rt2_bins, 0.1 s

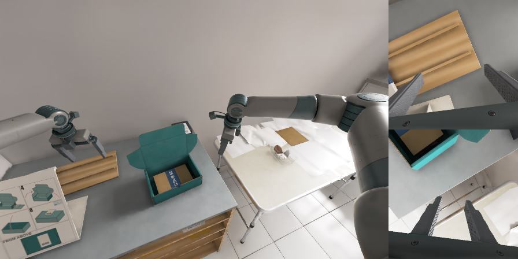R 619 -283 180, 16 5 -99, 84 -53 11, 49. L 736 346 162, 16 -2 -99, -7 -100 0, 128. Base. Camera 141 -22 719, 76 -19 -63, -25 -97 0

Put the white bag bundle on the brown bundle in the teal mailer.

0 128 128 128 128 128 128 158 132 146 122 128 128 134 0 128 128 128
